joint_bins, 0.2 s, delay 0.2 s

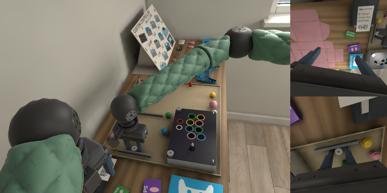R joints 88 10 -94 78 -92 85 -38, 842 145 821, 0 0 -100, 96 27 0, 35. L joints 106 62 -93 105 100 -98 44, 742 394 1043, 0 0 -100, 0 -100 0, 110. Torso joints 556. Base. Camera 514 461 1447, 46 -61 -65, -84 -52 -11

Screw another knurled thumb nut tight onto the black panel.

128 128 128 128 128 128 128 0 128 128 128 128 128 128 128 255 128 128 128 128
